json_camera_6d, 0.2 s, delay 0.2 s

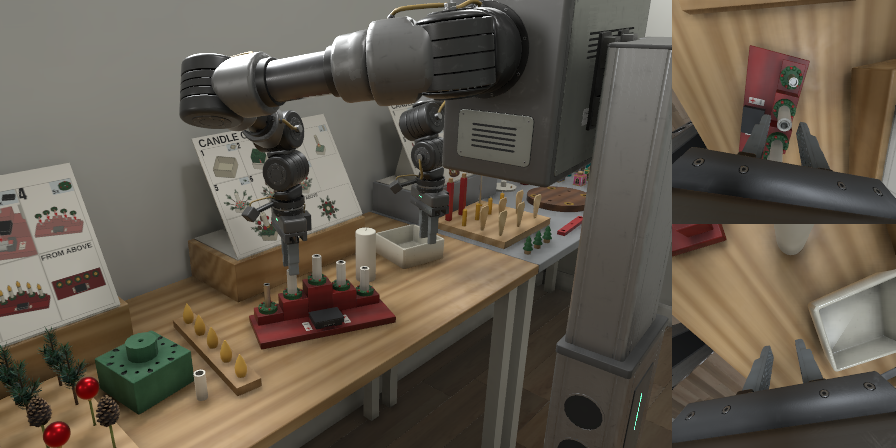R 227 30 1420, 2 93 36, -34 -33 88, 32. L -96 87 1218, 2 93 36, -33 -33 88, 37. Base. Camera 1432, -2 -93 -36
{"right": {"position": [0.227, 0.030, 1.420], "rotation": [-0.942, 0.135, -0.308, -0.336, -0.330, 0.882], "gripper": 0.032}, "left": {"position": [-0.096, 0.087, 1.218], "rotation": [-0.943, 0.134, -0.306, -0.333, -0.335, 0.881], "gripper": 0.037}, "base": [0.000, 0.000, 0.000]}

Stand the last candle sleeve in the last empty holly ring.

{"right": {"position": [0.228, 0.030, 1.420], "rotation": [-0.942, 0.135, -0.308, -0.336, -0.330, 0.882], "gripper": 0.032}, "left": {"position": [-0.124, 0.077, 1.176], "rotation": [-0.959, 0.115, -0.260, -0.284, -0.342, 0.896], "gripper": 0.042}, "base": [0.000, 0.000, 0.000]}
